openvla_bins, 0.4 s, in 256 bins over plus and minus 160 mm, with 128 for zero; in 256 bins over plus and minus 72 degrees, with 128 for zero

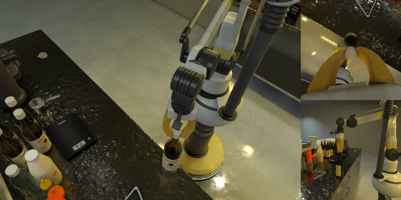R 94 122 786, -2 65 76, -99 -9 5, 30. Camera 958, 2 -65 -76

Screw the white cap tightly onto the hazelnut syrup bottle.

129 122 122 128 128 128 146
